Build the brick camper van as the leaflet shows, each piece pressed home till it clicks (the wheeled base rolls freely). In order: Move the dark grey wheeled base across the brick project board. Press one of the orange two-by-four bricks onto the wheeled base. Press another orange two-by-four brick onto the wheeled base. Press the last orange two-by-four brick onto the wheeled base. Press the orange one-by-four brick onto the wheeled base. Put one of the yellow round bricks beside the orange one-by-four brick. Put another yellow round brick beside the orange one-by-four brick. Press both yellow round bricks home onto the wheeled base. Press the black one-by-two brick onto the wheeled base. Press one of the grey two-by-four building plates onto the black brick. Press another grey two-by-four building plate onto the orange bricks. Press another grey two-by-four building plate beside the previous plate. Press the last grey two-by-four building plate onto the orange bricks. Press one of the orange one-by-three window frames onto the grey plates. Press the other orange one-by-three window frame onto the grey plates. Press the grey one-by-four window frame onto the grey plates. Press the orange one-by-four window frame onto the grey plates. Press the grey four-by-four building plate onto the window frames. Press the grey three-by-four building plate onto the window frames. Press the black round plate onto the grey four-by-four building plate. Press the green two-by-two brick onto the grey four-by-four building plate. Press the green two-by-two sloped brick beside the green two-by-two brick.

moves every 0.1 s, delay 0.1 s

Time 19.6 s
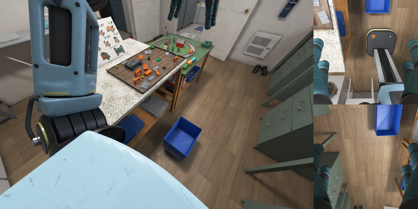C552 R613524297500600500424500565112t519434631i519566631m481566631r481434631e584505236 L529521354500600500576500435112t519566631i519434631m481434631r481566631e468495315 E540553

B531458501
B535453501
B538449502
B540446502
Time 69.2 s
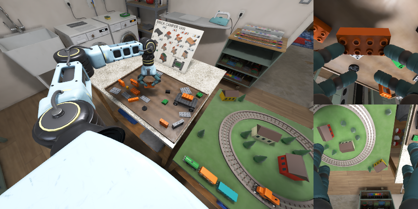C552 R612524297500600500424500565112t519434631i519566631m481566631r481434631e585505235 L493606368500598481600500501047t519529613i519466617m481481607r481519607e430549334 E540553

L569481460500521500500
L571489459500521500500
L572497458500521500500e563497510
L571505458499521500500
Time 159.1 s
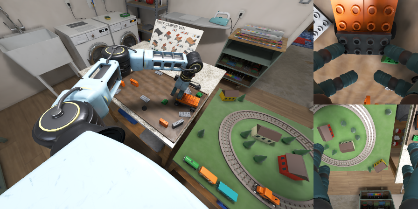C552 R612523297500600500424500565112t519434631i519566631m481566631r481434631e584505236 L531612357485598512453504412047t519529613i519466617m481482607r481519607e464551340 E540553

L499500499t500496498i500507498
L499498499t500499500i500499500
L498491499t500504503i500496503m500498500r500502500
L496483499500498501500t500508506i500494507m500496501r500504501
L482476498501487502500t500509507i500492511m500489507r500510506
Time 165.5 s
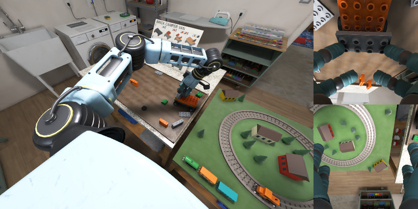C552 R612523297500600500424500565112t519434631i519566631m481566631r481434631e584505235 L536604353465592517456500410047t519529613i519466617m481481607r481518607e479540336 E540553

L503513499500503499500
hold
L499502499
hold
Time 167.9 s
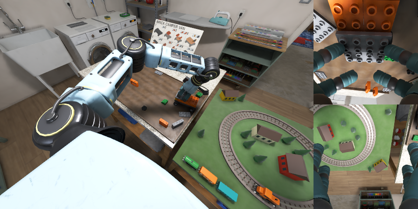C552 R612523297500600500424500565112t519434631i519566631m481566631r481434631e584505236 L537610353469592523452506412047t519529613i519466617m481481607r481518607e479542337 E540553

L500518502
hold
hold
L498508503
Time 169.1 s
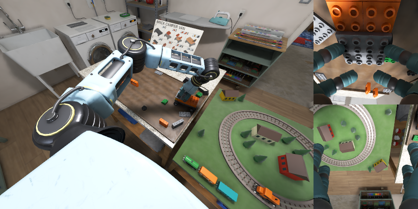C552 R612523297500600500424500565112t519434631i519566631m481566631r481434631e584505236 L537611353469592523452505412047t519529613i519466617m481481607r481518607e480543337 E540553

L499498500500499501500t500500499i500499500
L499493498500496500500t500504503i500496503m500498500r500502500
L500487495500490500500t500508505i500494506m500496500r500504500
L501483488499477498500t500509507i500493509m500491505r500509505
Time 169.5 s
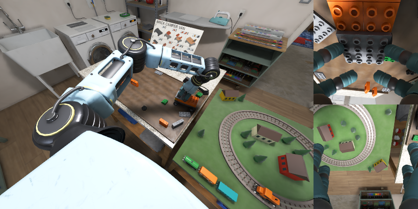C552 R612523297500600500424500565112t519434631i519566631m481566631r481434631e584505236 L537610353468592522454505411050t519531614i519464618m481481607r481519607e480543336 E540553

L502483481498465497500t500502502i500498502m500487509r500513509
L503486476498456496500t500498499i500505495
L503491475498452496500r500508505
L502495474499450495500i500505495m500496502r500504502
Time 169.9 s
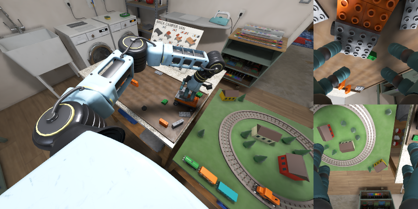C552 R612523297500600500424500565112t519434631i519566631m481566631r481434631e584505235 L538605347466594508490504401055t519534618i519463620m481469615r481531615e481542336 E540553

L502499474499449495500r500502501e493502502
Re500501502 L502502474500449495500
L501504474501449495500
L501506473501449495500
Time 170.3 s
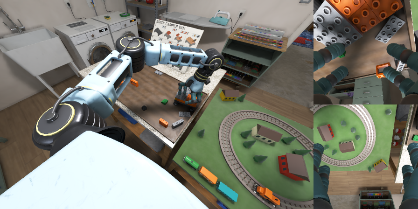C552 R612523297500600500424500565112t519434631i519566631m481566631r481434631e584505236 L539605339472596489545503411051t519534617i519466617m481467616r481533616e479543337 E540553

L501508473502449495500
L502511473502450496500
L502515474503450496500
L502520475503453497500
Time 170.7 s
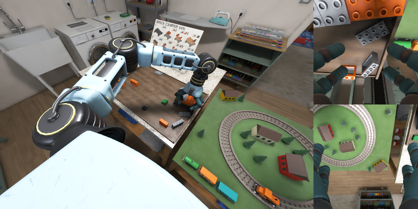C552 R612523297500600500424500565112t519434631i519566631m481566631r481434631e584504235 L540608330486597480585502448051t519534617i519466617m481467617r481533616e472544339 E540553

L501525477503458498500
L500525483502470498500
L500522489501481499500
L500515494
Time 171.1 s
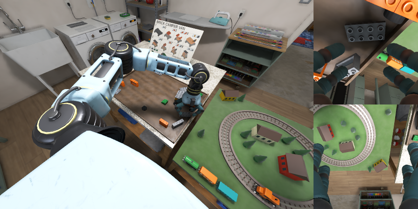C552 R612523297500600500424500565112t519434631i519566631m481566631r481434631e584505235 L541616324498598480599500489051t519534617i519466617m481467617r481533616e467547339 E540553

hold
hold
hold
hold
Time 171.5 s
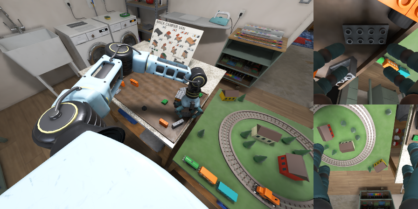C552 R612523297500600500424500565112t519434631i519566631m481566631r481434631e584505235 L541619323499598480600500494051t519534617i519466617m481467617r481533616e467548339 E540553

L499505499
L499511499500499500500
L499516499
L500517499501499500500
L500512499
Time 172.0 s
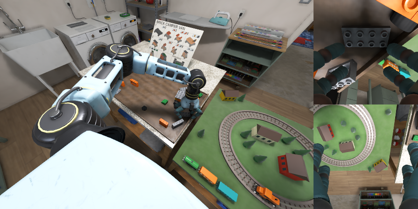C552 R612523297500600500424500565112t519434631i519566631m481566631r481434631e584505235 L541621323499598480600500495051t519534617i519466617m481467617r481533616e467550339 E540553

L500507499
hold
L499501499
hold
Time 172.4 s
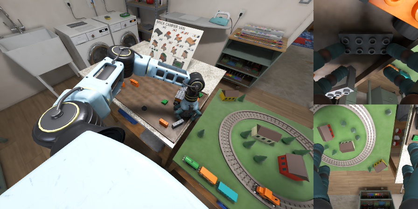C552 R612523297500600500424500565112t519434631i519566631m481566631r481434631e584505235 L541624323499598481600500495051t519533617i519466617m481467617r481533616e468551339 E540553

hold
Lt500494495i500506495m500506495r500494495
hold
hold
Lt500500501i500501500m500503497r500499500
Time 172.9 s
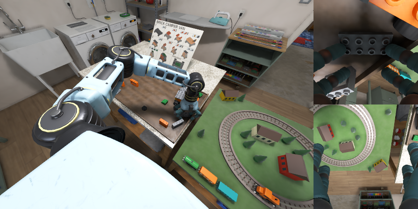C552 R612524297500600500424500565112t519434631i519566631m481566631r481434631e584505235 L541625323499598481600500495047t519531615i519468615m481471613r481530614e468551339 E540553

Lt500499500m500501500
Lt500497499i500504499m500503500r500496499
Lt500494498i500508498m500506499r500493498
Lt500493497i500510497m500507497r500490496
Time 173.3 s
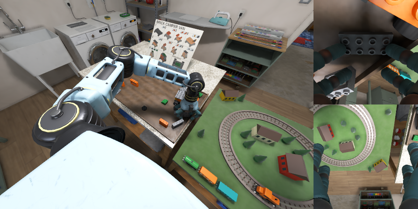C552 R612523297500600500424500565112t519434631i519566631m481566631r481434631e584505235 L541625323499598481600500495047t519531615i519468615m481474612r481530614e468551339 E540553

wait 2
Lm500501500r500492497
hold
L498496500
L498488500
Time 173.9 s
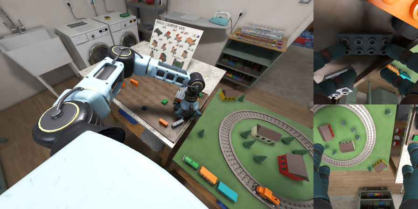C552 R612524297500600500424500565112t519434631i519566631m481566631r481434631e584505235 L541625323499598481600501495047t519531615i519468616m481480609r481528614e468551339 E540553

L498471500500499499500
L499450501500498499500
L503438504500492500500
L508436511499482500500
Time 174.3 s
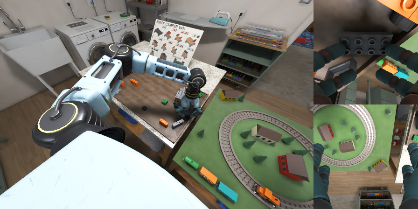C552 R612523297500600500424500565112t519434631i519566631m481566631r481434631e584504235 L541617323500598481600500496047t519531615i519468616m481480609r481521611e466548339 E540553

L512445518499470500500e501476498
Re500502503 L515459524499462500500
L517473528500457500500
L518485529500454500500
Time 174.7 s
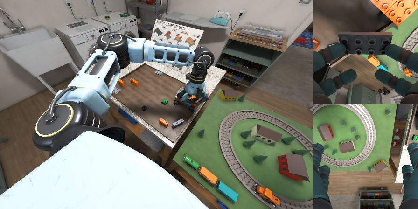C552 R612523297500600500424500565112t519434631i519566631m481566631r481434631e584505236 L544599328505598481597500523047t519531615i519468616m481480609r481521611e465540339 E540553

L519497529500453500500
L519506529500453500500
L517517527500458500500
L514529522501465500500
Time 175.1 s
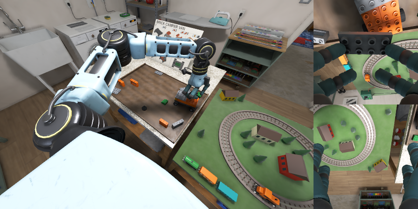C552 R612523297500600500424500565112t519434631i519566631m481566631r481434631e584505235 L551597338513598485573500568047t519531615i519468616m481480609r481521611e467538339 E540553

L509535515501476499500
L505533507501486499500
L502523503
hold
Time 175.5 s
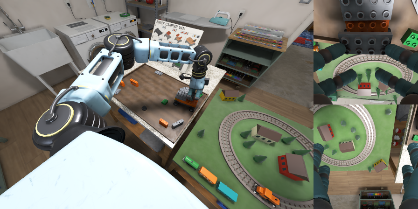C552 R612524297500600500424500565112t519434631i519566631m481566631r481434631e584505235 L555606344517598490548500588047t519531615i519468616m481480609r481521611e470542339 E540553

hold
hold
L499500498
hold
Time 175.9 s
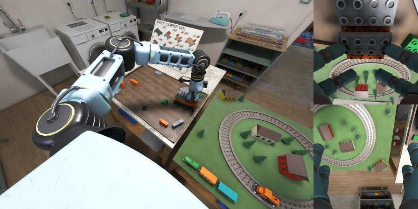C552 R612523297500600500424500565112t519434631i519566631m481566631r481434631e584504235 L555609345518598491546500589047t519531615i519468616m481480609r481521611e470543339 E540553

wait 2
L498501500499500501500
L497502502499500502500
L497502502
L497502501
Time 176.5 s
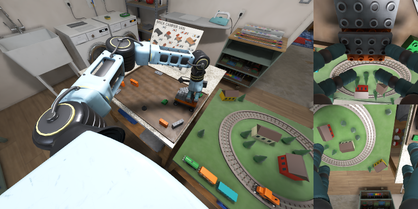C552 R612523297500600500424500565112t519434631i519566631m481566631r481434631e584505235 L554610345517598490546501589047t519531615i519468616m481480609r481521611e470543339 E540553

hold
L498501499
L499502499
L500503499
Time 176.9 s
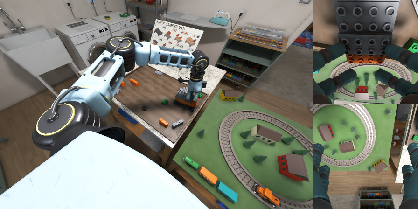C552 R612523297500600500424500565112t519434631i519566631m481566631r481434631e584505235 L554611345516598490546501589047t519531615i519468616m481480609r481521611e470544339 E540553

L500506500
L500510501
L501515502
L501519502
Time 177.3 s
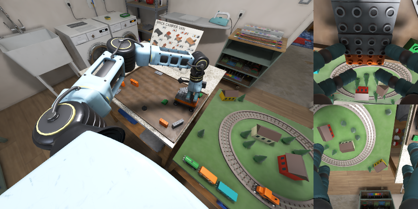C552 R612523297500600500424500565112t519434631i519566631m481566631r481434631e585505236 L554611346516598490547501588047t519530614i519467616m481480609r481521611e471544340 E540553

L501518502t500495499i500512495
L500516502
L500509502t500494498i500511497
L499502501
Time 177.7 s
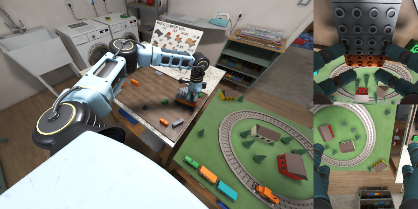C552 R613524298500600500424500565112t519434631i519566631m481566631r481434631e585505238 L555612347515598491546501589047t519531615i519468615m481480609r481521611e473545341 E540553

L499501501
hold
L499501500
hold
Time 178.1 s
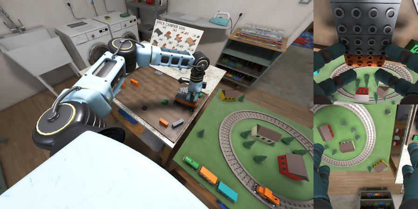C552 R612524297500600500424500565112t519434631i519566631m481566631r481434631e584505236 L554612346515598490546502589047t519530614i519467616m481480609r481521611e471545339 E540553

hold
hold
L500500500t500497499i500506498
L500498500t500501500i500501500
L499491501t500504503i500496503m500498500r500502500
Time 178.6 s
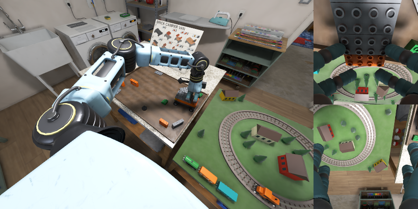C552 R612523297500600500424500565112t519434631i519566631m481566631r481434631e584505236 L554612346516598490546502589047t519531614i519468616m481480609r481521611e471545339 E540553

L497483504500497499500t500507506i500493506m500495500r500505500
L488476520499489497500t500508507i500491510m500490504r500509503
L477475538498480495500t500501501i500497503m500487508r500513507
L467480554498473493500t500498497i500504496
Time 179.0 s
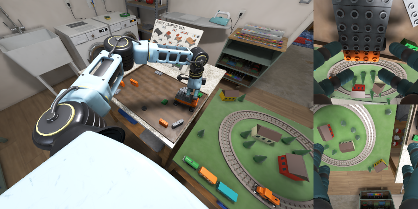C552 R612524297500600500424500565112t519434631i519566631m481566631r481434631e584505235 L552607349518598490541501591062t519538621i519460623m481474611r481526612e468543339 E540553

L463486562498470491500t500497497
L462492565499468491500
L462497565500468491500r500501500
L462500565501467491500e474503498
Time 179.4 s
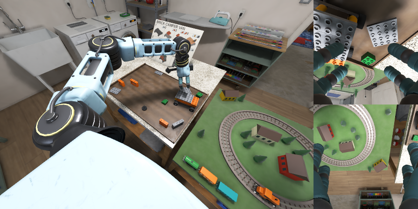C552 R612523297500600500424500565112t519434631i519566631m481566631r481434631e584505235 L542602369530595496509501600054t519535618i519465618m481466617r481535618e457543340 E540553

L462501565502467491500
L462503565503467491500
L462504564504467491500
L462507564505467491500
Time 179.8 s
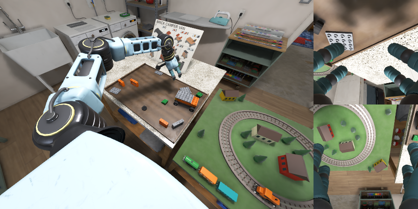C552 R612523297500600500424500565112t519434631i519566631m481566631r481434631e584505235 L530603391538592510473501596053t519535618i519466617m481466618r481535617e448544339 E540553

L463509564505467492500
L463512564506468492500
L465516562507468493500
L468520557507471494500
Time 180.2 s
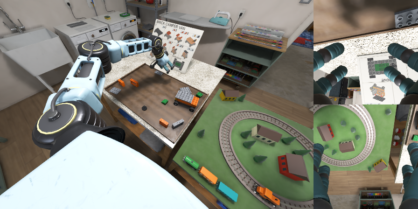C552 R612523297500600500424500565112t519434631i519566631m481566631r481434631e584505235 L518606412540587528441501580053t519535618i519466617m481466618r481535617e446547339 E540553

L472524549507474496500
L480524535505481497500
L488521521504488498500
L495513509
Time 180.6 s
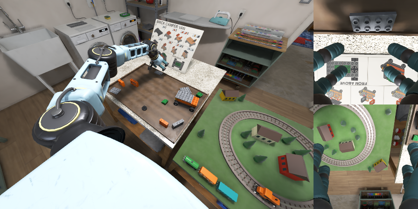C553 R612523297500600500424500565112t519434631i519566631m481566631r481434631e584505235 L509614428534583543421501562053t519535618i519466617m481466618r481535617e451551339 E540553

L498507502
hold
L500500498
hold
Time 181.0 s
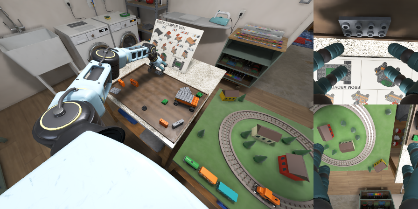C552 R612523297500600500424500565112t519434631i519566631m481566631r481434631e584505235 L508616430534583545419500559053t519535618i519466617m481466618r481535617e453554339 E540553

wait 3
L502498497
hold
L501498497
hold
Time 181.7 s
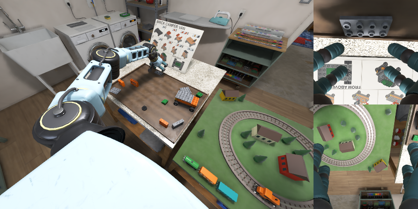C552 R612523297500600500424500565112t519434631i519566631m481566631r481434631e584505235 L508616430533583545419500559053t519535618i519466617m481466618r481535617e453554339 E540553

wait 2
L500504498
L500510498500499500500
L500516497
L500516497
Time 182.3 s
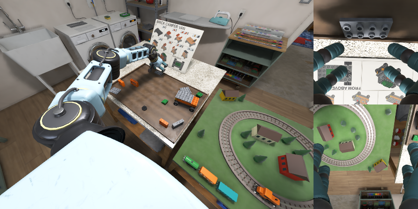C552 R612523297500600500424500565112t519434631i519566631m481566631r481434631e584505235 L508618430533583545419500559053t519535618i519466617m481466618r481535617e454554339 E540553

L500512497
L499506498
hold
hold
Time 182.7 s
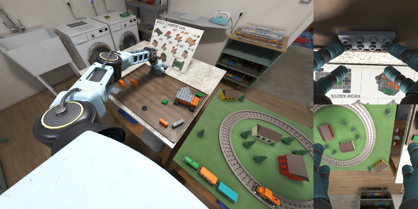C552 R612523297500600500424500565112t519434631i519566631m481566631r481434631e584505235 L508622430533583546419500558053t519535618i519466617m481466618r481535617e455556339 E540553

hold
hold
Lt500493495i500507495m500506495r500493495
hold
Lt500494495i500506495m500506495r500494495
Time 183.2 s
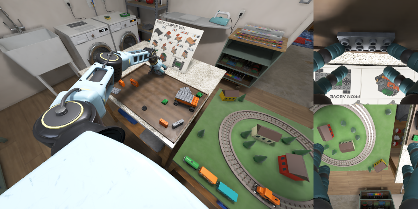C552 R612523297500600500424500565112t519434631i519566631m481566631r481434631e584505235 L508622430533583546419500558048t519532615i519468615m481468616r481532615e455556339 E540553

Lt500501500i500501499m500504496r500496496
hold
Li500501500m500502498r500498498
Lt500497499i500504499m500502500r500498500
Lt500495498i500507498m500505499r500495499
Lt500493497i500510496m500507498r500493498
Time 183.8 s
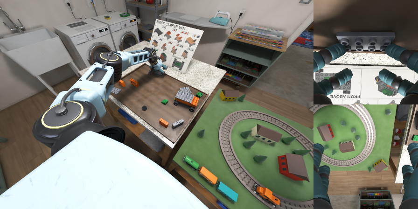C552 R612523297500600500424500565112t519434631i519566631m481566631r481434631e584505235 L508622430533583545419500558047t519531615i519468615m481474611r481526611e455556339 E540553

hold
Li500510497
Lm500501500r500499500
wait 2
L501494497
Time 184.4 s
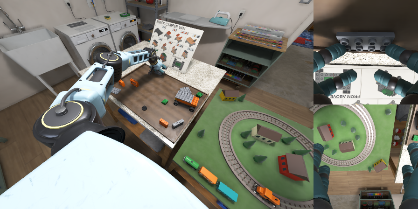C552 R612523297500600500424500565112t519434631i519566631m481566631r481434631e584505235 L508622430533583545419500558047t519531615i519468615m481480609r481520609e455556339 E540553

L502486496501501500500
L507473488501505500500
L514459475501511500500e477477500
L523454460500518500500e473475497
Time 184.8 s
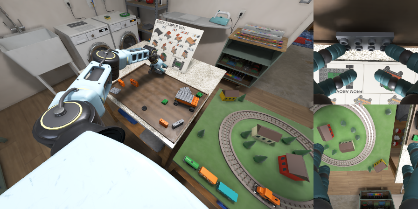C553 R612523297500600500424500565112t519434631i519566631m481566631r481434631e584505235 L509618428534582545421500561047t519531615i519468616m481480609r481520609e453555339 E540553

L529458447500523500500
L534466440499527500500
L537473436499529500500
L538479435499531500500
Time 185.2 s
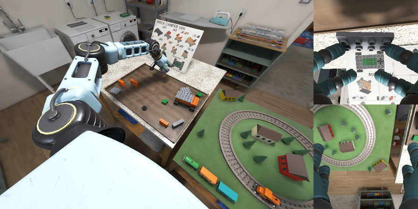C552 R612523297500600500424500565112t519434631i519566631m481566631r481434631e584505235 L519605413544582536437500578047t519531614i519468616m481480609r481520609e443547338 E540553

L539483434500531500500
L540487433500532500500
L540489432500532500500
L540492432499532500500
